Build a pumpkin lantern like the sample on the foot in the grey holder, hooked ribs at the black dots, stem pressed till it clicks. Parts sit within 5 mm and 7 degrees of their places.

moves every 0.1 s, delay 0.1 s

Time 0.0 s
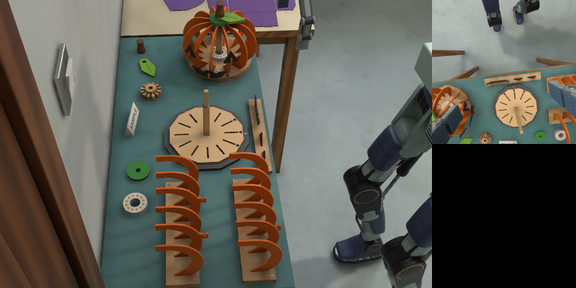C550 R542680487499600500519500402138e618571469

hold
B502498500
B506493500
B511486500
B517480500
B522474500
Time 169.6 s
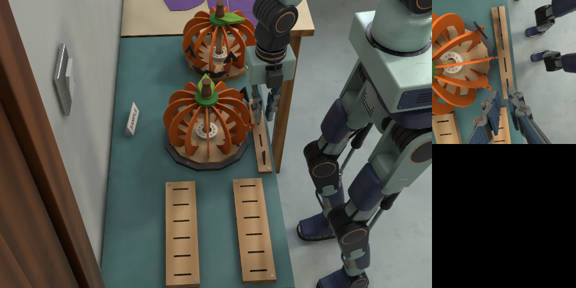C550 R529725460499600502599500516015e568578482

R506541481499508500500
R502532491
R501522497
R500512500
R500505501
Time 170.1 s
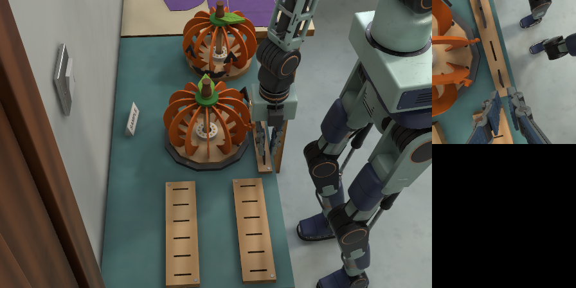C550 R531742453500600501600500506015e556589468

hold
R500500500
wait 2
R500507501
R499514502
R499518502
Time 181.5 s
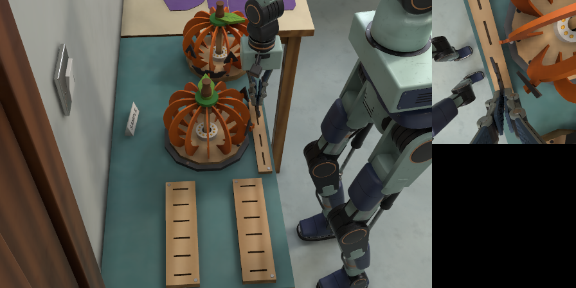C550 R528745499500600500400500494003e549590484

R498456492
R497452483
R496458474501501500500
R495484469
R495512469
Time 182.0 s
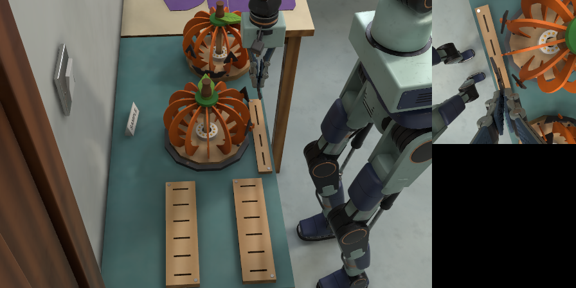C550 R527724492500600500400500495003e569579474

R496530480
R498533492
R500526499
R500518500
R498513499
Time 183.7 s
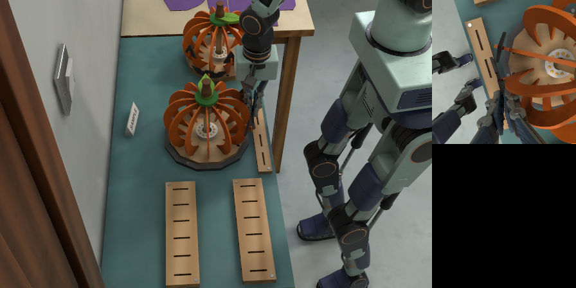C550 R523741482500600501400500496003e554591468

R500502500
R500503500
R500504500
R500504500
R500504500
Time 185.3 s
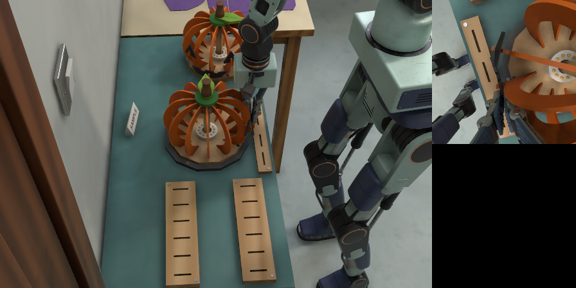C550 R523746482500600501400500496011e550594469

hold
R500494500
R500484500
R500470500
R500456500
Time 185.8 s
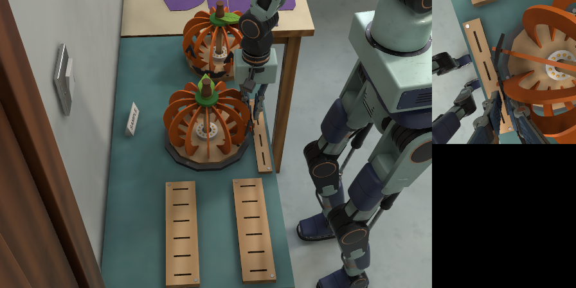C550 R523739482500600501400500496012e557589468

R500446500
R500440499
R505441500
R513446501
R517459501500500500538
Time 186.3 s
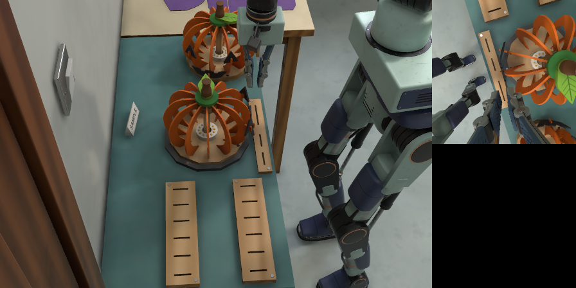C550 R526708482499600500400499496012e585573475

R516474501
R511486501
hold
R501499500
R500500499500500499500
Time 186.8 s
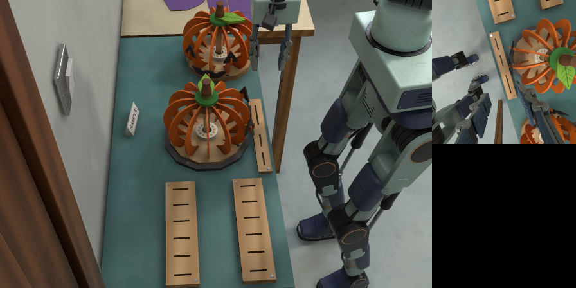C550 R530701483499600500400499496050e594569486

hold
hold
hold
hold
hold
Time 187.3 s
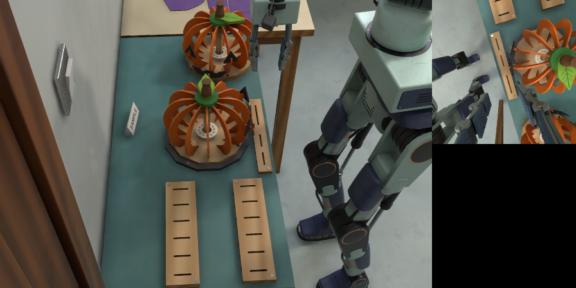C550 R531701482500600500400500496050e593570485

hold
hold
hold
hold
hold
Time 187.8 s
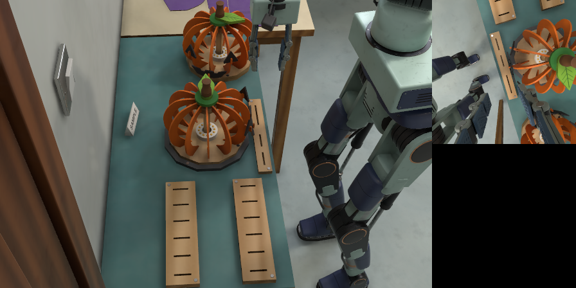C550 R530701482500600500400500496050e593570485

done
